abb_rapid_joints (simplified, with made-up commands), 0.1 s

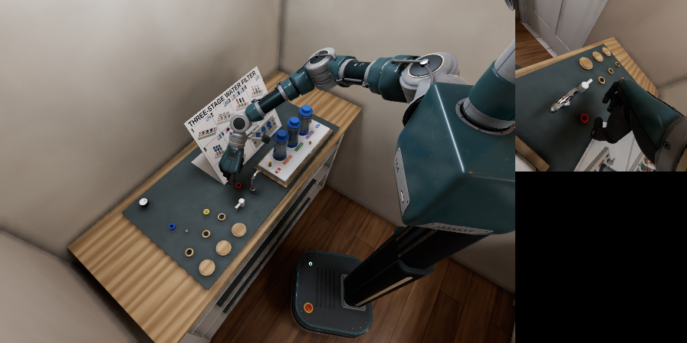R joints 53 48 -86 70 118 -43 -81, 520 -202 86, 1 1 -100, 22 98 1, 19, tips 17 23 106, 17 71 107, 6 44 74, -10 40 66, -21 39 60. Torso joints 897. Base. Camera 345 346 954, 9 -56 -82, -99 -16 0
MoveAbsJ [52.7,48.0,-86.2,69.6,117.9,-42.9,-81.1], v10, fine, tool0;
g_MoveTo 19.1;
Set_thumb [16.9,23.2,106.4];
Set_index [16.8,71.0,107.2];
Set_middle [6.2,43.6,74.4];
Set_ring [-10.0,40.1,66.5];
Set_little [-21.4,38.8,60.0];
Set_torso [896.8];
Set_base [0.0,0.0,0.0];

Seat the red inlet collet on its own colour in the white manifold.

MoveAbsJ [48.2,43.0,-84.2,60.6,120.6,-42.5,-88.6], v400, fine, tool0;
g_MoveTo 19.3;
Set_thumb [16.9,22.5,106.1];
Set_index [16.8,71.2,107.2];
Set_middle [6.6,43.5,74.2];
Set_little [-21.0,38.8,60.3];
